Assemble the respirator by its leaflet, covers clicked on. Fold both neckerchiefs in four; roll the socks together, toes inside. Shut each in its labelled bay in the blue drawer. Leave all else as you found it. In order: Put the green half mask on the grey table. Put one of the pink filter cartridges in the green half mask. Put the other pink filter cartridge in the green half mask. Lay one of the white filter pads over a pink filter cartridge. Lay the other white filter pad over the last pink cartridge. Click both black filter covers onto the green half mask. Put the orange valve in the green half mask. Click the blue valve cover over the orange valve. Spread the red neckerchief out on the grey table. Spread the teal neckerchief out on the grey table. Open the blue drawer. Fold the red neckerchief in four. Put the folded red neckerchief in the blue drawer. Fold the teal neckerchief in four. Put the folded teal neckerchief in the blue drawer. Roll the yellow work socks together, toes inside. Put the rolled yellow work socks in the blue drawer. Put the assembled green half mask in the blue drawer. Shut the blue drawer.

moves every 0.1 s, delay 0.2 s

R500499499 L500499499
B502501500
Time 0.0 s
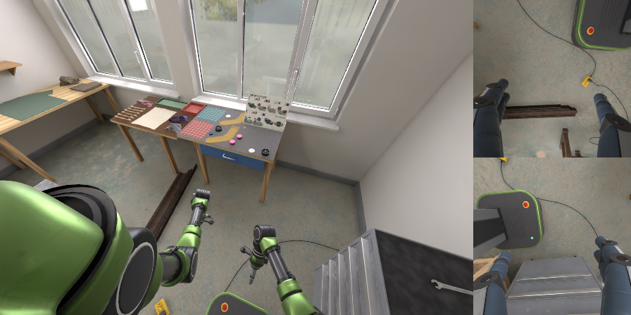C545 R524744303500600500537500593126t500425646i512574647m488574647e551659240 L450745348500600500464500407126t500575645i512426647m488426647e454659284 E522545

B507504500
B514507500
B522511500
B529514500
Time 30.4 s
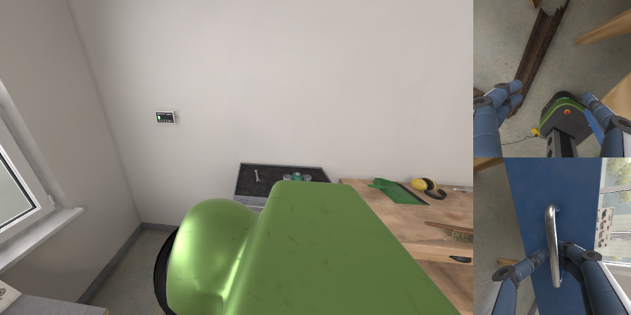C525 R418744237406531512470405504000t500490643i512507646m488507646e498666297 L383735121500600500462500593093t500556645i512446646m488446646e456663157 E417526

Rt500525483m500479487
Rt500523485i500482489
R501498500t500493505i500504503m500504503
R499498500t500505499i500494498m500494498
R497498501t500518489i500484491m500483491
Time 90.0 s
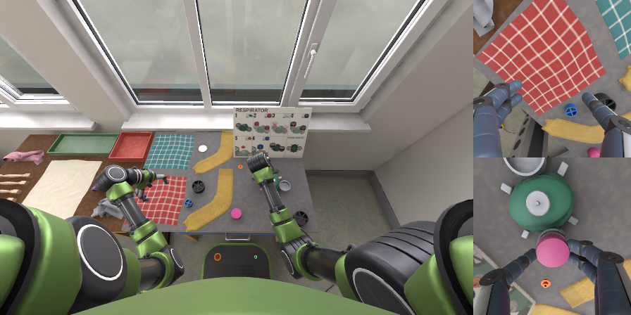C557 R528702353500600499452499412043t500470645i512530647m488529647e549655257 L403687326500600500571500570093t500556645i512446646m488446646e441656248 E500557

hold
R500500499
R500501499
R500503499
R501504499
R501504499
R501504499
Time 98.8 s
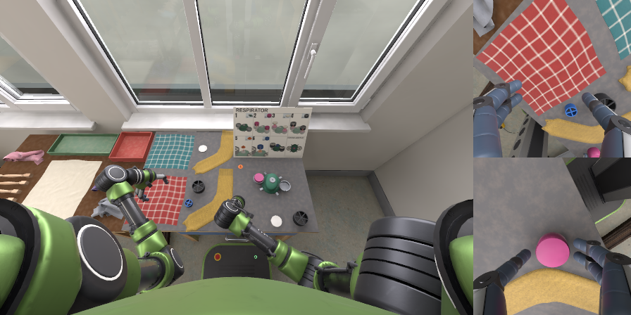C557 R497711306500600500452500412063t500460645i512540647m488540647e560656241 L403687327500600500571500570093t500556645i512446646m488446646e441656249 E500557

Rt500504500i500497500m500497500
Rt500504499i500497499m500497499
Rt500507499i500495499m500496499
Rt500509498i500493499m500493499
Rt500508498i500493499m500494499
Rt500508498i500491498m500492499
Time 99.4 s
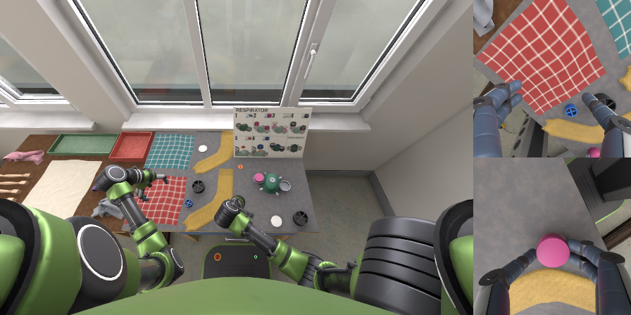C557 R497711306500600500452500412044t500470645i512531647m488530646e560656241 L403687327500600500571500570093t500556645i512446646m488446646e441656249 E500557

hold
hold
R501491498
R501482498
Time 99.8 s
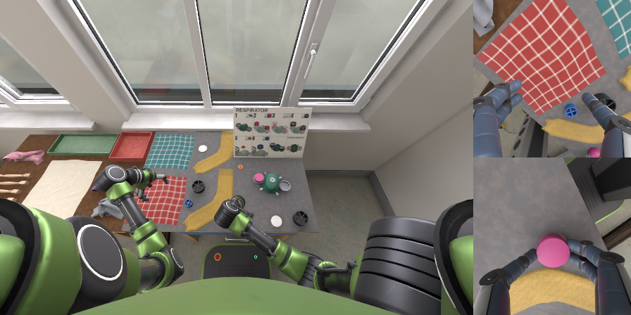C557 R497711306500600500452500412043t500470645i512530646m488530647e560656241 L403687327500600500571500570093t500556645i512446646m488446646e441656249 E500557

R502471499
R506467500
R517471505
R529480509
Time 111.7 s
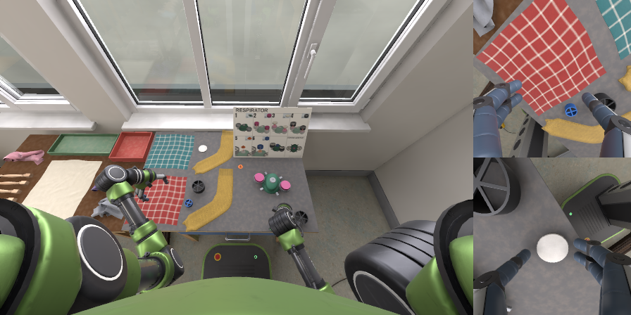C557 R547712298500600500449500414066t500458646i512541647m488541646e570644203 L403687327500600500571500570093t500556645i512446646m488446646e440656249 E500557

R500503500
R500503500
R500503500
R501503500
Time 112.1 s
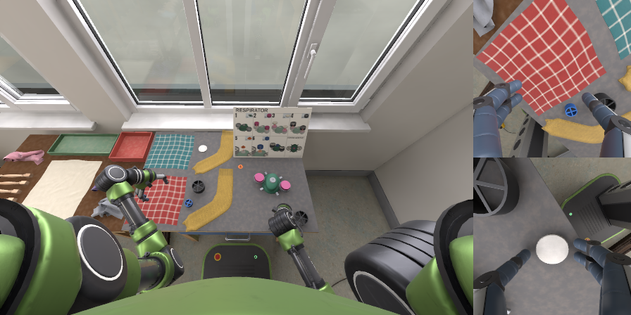C557 R547713298500600500449500414066t500458646i512541647m488541646e570644204 L403687327500600500571500570093t500556645i512446646m488446646e440656249 E500557

R501503499
R500503499
R500504499
R500500499
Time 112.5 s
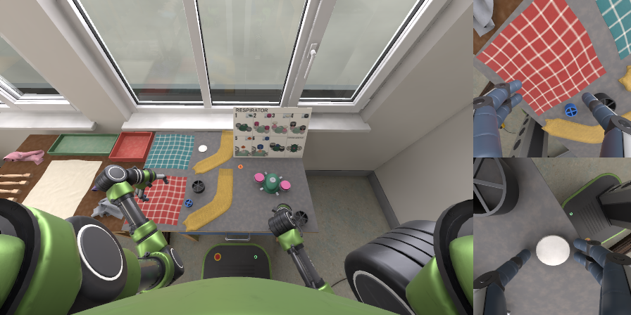C557 R547714298500600500449500414066t500458645i512541646m488541646e570644204 L403687327500600500571500570093t500556645i512446646m488446646e440656249 E500557

hold
hold
hold
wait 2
R500500499500500499500t500506500i500494500m500494500
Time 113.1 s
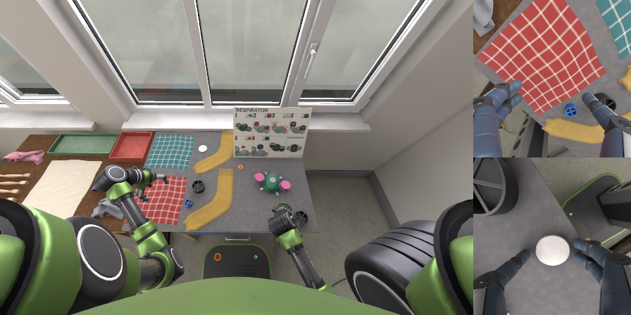C557 R547714298500600500449500414066t500458645i512541646m488541646e570644204 L403687327500600500571500570093t500556645i512446646m488446646e440656249 E500557

Rt500512500i500488500m500488500
Rt500512500i500488500m500488500
Rt500503500i500498500m500498500
Rt500504499i500498499m500497499
hold
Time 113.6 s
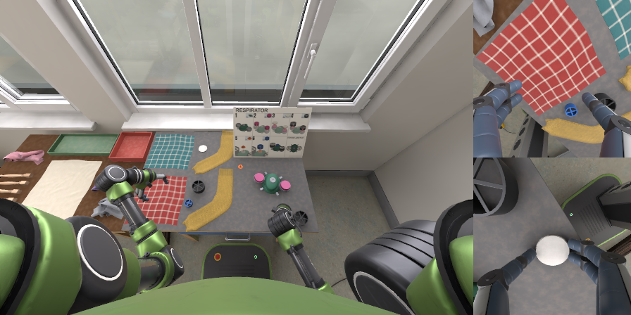C557 R547714298500600500449500414047t500468645i512532646m488532646e571645204 L403687327500600500571500570093t500556645i512446646m488446646e440656249 E500557

Rt500505499i500496500m500496500
Rm500496500
hold
hold
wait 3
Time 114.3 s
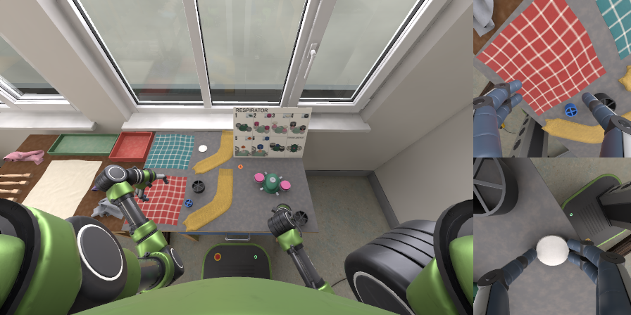C557 R547714297500600500449500414046t500468645i512531647m488531646e571645204 L403687327500600500571500570093t500556645i512446646m488446646e440656249 E500557

R501498500
R501496500
R500494500
R500492500
R500490500
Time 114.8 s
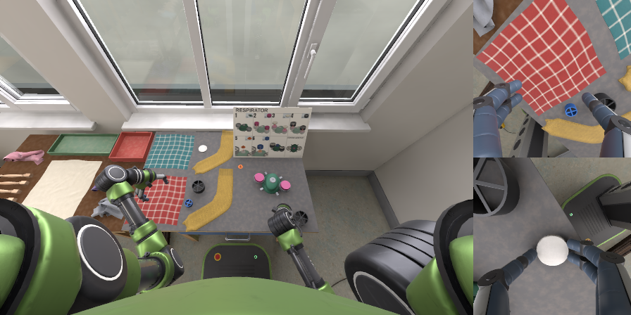C557 R547713298500600500449500414045t500468645i512531647m488531646e570644204 L403687327500600500571500570093t500556645i512446646m488446646e440656249 E500557

R500490499
R500491499
R500492500i500497499m500496499
R500493500
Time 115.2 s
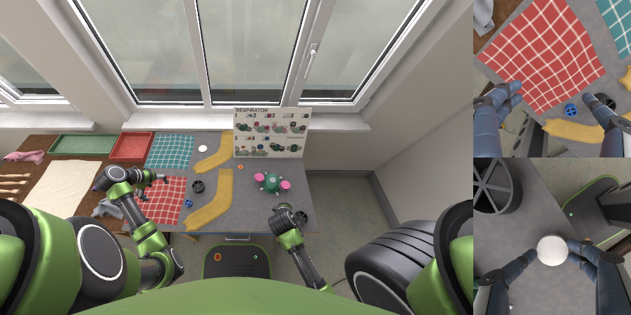C557 R547710298501600500449500414045t500469645i512531647m488531646e571644203 L403687327500600500571500570093t500556645i512446646m488446646e440656249 E500557

R501494500
hold
hold
hold
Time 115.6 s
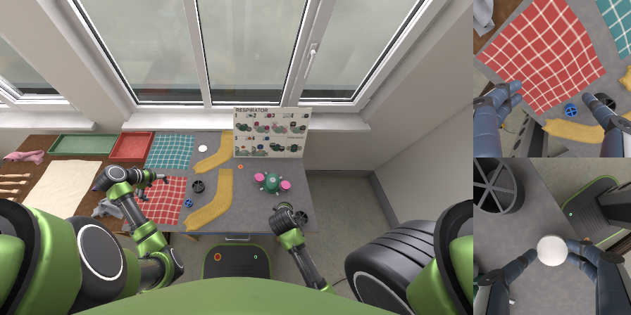C557 R547708298500600500449500414044t500469645i512530646m488530646e570644203 L403687327500600500571500570093t500556645i512446646m488446646e440656249 E500557

hold
R500494502501500501500
R500488506
R500480510
R501477515
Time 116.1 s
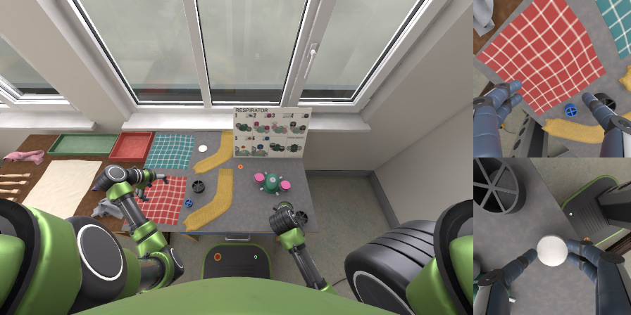C557 R547706299500600500449500414044t500469645i512530646m488530646e570644203 L403687327500600500571500570093t500556645i512446646m488446646e440656249 E500557

R504479521
R508485526
R512491530
R514496532
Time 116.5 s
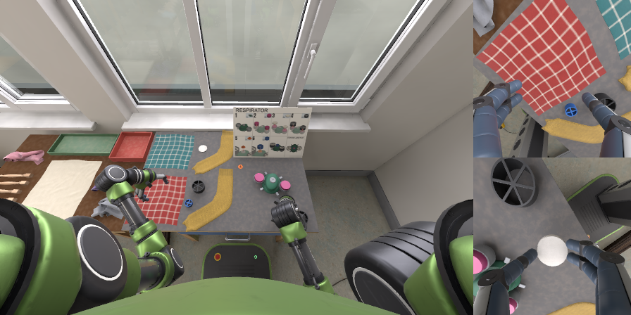C557 R548699305500600500449500414044t500469645i512530646m488530646e565647207 L403687327500600500571500570093t500556645i512446646m488446646e440656249 E500557

R515498533
R516499533
R516499533
R516499532
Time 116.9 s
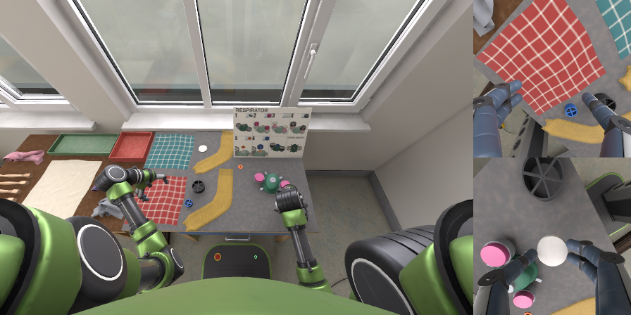C557 R553698316499600500449500414044t500469645i512529646m488530646e558651216 L403687327500600500571500570093t500556645i512446646m488446646e440656249 E500557

R515499532
R515499532
R515499532t500504500
R515500532
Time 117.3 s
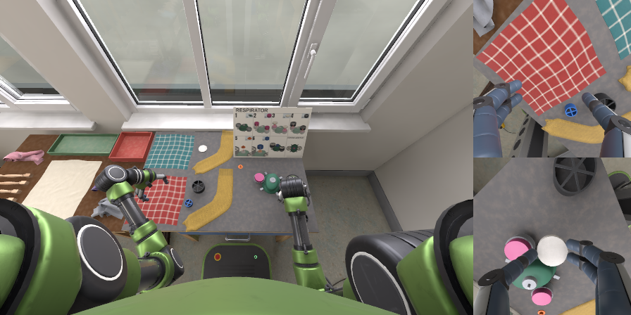C557 R558698328499600500449500414044t500469645i512529646m488530646e554654227 L403687327500600500571500570093t500556645i512446646m488446646e440656249 E500557

R513503529m500497500
R510506525i500497500
R506509518
R503510512t500504499m500496500
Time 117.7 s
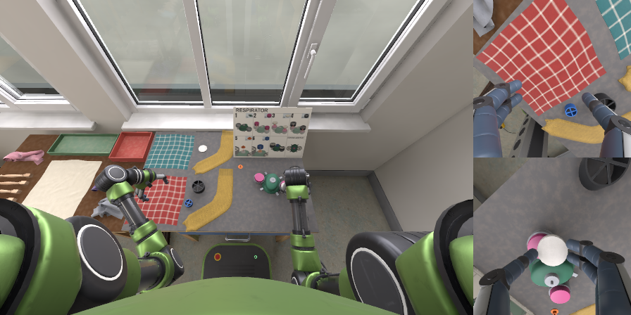C557 R563700339499600500449500414043t500470645i512529646m488530646e553656237 L403687327500600500571500570093t500556645i512446646m488446646e440656249 E500557

R501507506
hold
R500501500
hold
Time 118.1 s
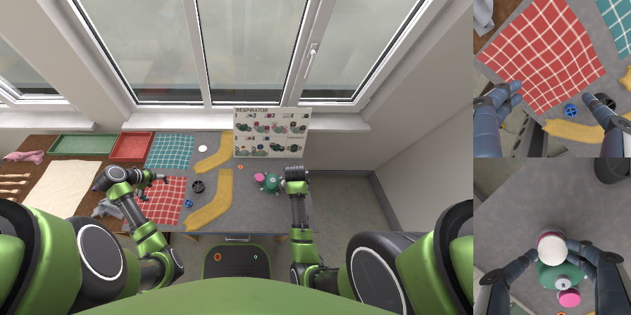C557 R563702341500600500449500414042t500470645i512529646m488529647e553656240 L403687327500600500571500570093t500556645i512446646m488446646e440656249 E500557

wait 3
R501501499
R501502499
R501503499
R501503499
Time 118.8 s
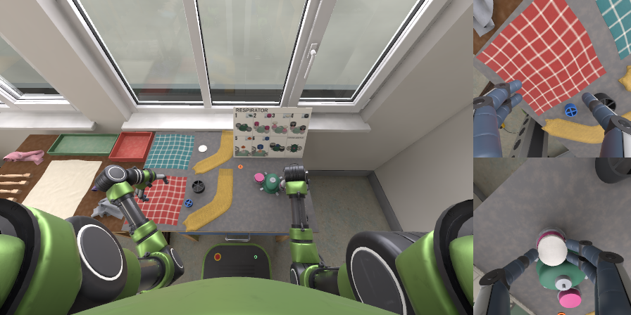C557 R563702341500600500449500414042t500470645i512529646m488529647e553656240 L403687327500600500571500570093t500556645i512446646m488446646e440656249 E500557

R501503499
hold
R500501500
hold
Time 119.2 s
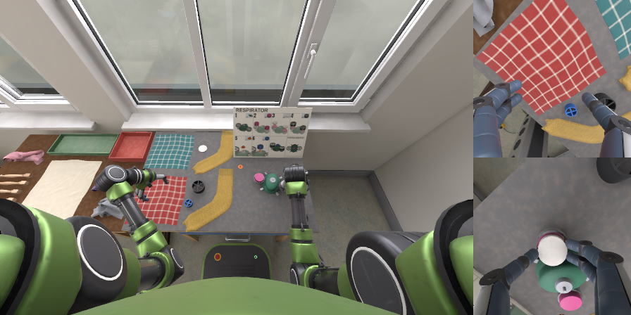C557 R563703341500600500449500414042t500470645i512529646m488529647e553656240 L403687327500600500571500570093t500556645i512446646m488446646e440656249 E500557

hold
R500500499
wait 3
R500500499499500499500t500503500
Rt500501500i500499500m500499500
Rt500499500i500501500m500501500
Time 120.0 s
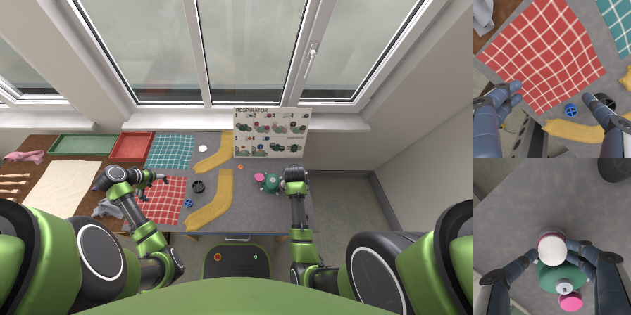C557 R563704341500600500449500414041t500470645i512529646m488529647e553656240 L403687327500600500571500570093t500556645i512446646m488446646e440656249 E500557

R501500499t500498500i500503500m500503500
Rt500497500i500504500m500504500
Rt500496500i500505500m500505500
Rt500488500i500512500m500512500
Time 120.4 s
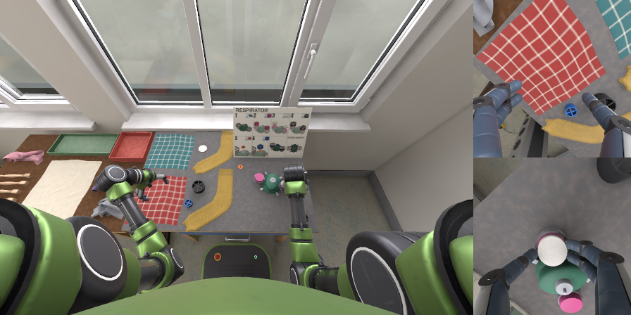C557 R563704341501600499449500414046t500468645i512531646m488531647e553656240 L403687327500600500571500570093t500556645i512446646m488446646e440656249 E500557

Rt500488500i500512500m500512500
hold
hold
Rt500498500
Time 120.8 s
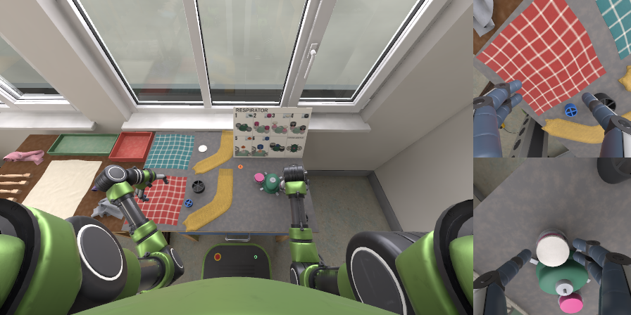C557 R563704341501600499449500414069t500457645i512543646m488543647e553656240 L403687327500600500571500570093t500556645i512446646m488446646e440656249 E500557

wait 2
R500494499
R500487499
R500480497501502500500
R501477495501504501500
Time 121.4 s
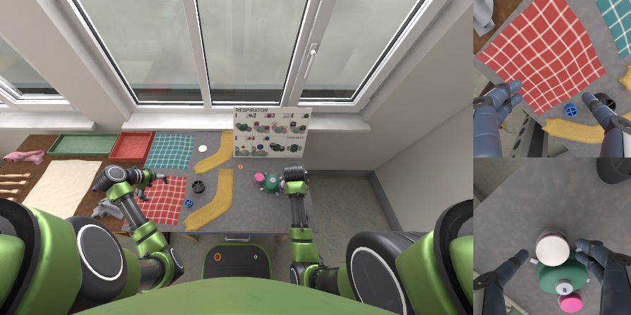C557 R563702341501600499449500414072t500455645i512544646m488544647e553656240 L403687327500600500571500570093t500556645i512446646m488446646e440656249 E500557

R501478492500507501500
R502481490500509500500
R502484489500510500500
R502487489500509500500
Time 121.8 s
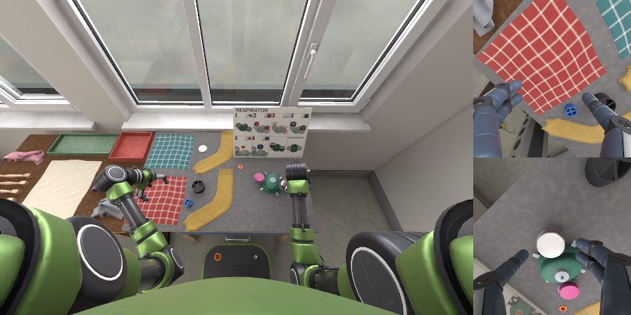C557 R564695339500600500443500418072t500455645i512544646m488544647e553656240 L403687327500600500571500570093t500556645i512446646m488446646e440656249 E500557

R502489491500507500500
R502492493500505500500
hold
R501498497499502500500
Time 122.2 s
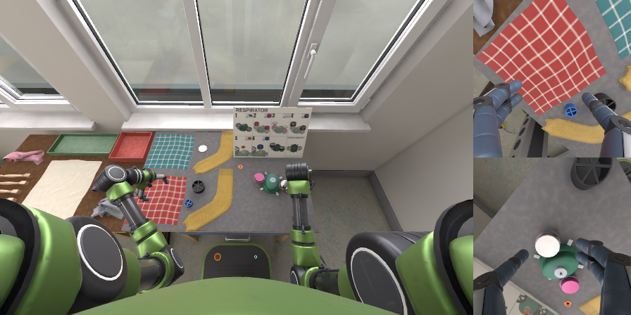C557 R564691336500600501436500423072t500455645i512544646m488544647e553656238 L403687327500600500571500570093t500556645i512446646m488446646e440656249 E500557

hold
R500499499
hold
hold
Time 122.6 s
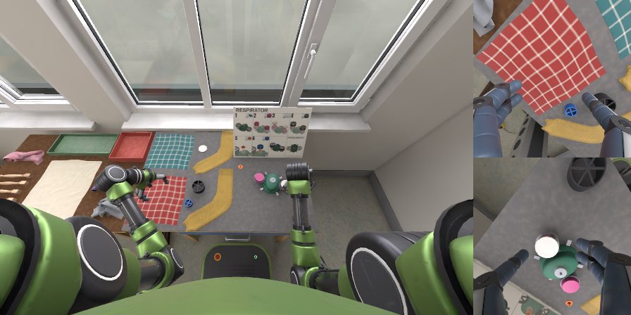C557 R564691336500600500434500424072t500455645i512544646m488544647e553656239 L403687327500600500571500570093t500556645i512446646m488446646e440656249 E500557

R502500494t500492500i500508500m500508500 L505499506500503500500t500494500i500505500m500505500
R504501487501501500500t500490500i500510500m500510500 L510499514500506500500
R506502479501503500500 L516500523500510500500t500494500i500505500m500505500
R508503474500504500500 L521500529500512500500t500495500i500505500m500505500
R509503470500504500500 L524500534501514500500t500495500
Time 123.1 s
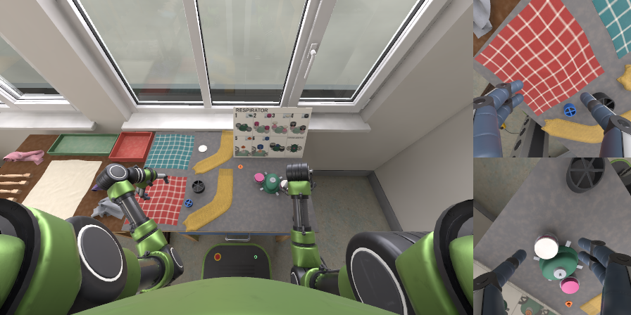C557 R565691332500600500434500425089t500446645i512552647m488553647e553656235 L405687331500600500575501566083t500550645i512450646m488450646e439656251 E500557

R510503468500504500500 L525500536501515500500t500485499i500511500m500511500
R510503467500504500500 L526499538501516499500t500496500i500503500m500503500
R510503467500504500500 L526499538500516499500t500502500i500500501m500500501
R510503467500505500500 L526499538500516500500i500497500m500497500
